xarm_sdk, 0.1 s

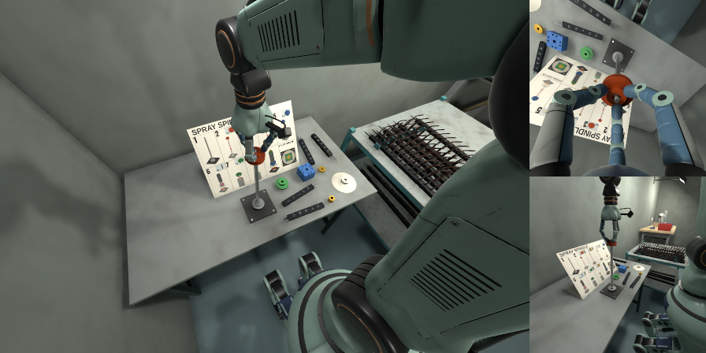R 365 66 346, 0 -1 -100, 7 100 -1, 26, tips 0 -25 146, 17 8 146, -17 9 146. Base. Camera 42 182 728, 51 -23 -83, -41 -91 0
arm.set_servo_cartesian([364.7, 65.7, 346.5, -179.6, 0.0, 175.9])
arm.set_gripper_position(158)
arm.move_thumb(0.0, -25.1, 146.3)
arm.move_index(17.1, 8.4, 145.7)
arm.move_middle(-17.3, 8.7, 145.8)
base.move(0.0, 0.0, 0.0)

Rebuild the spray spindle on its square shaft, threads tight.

arm.set_servo_cartesian([364.5, 64.3, 346.7, -179.5, -0.1, 175.9])
arm.set_gripper_position(93)
arm.move_thumb(0.0, -35.1, 148.3)
arm.move_index(7.1, 5.4, 141.7)
arm.move_middle(-7.2, 4.3, 141.3)
base.move(-0.1, -0.2, 0.0)
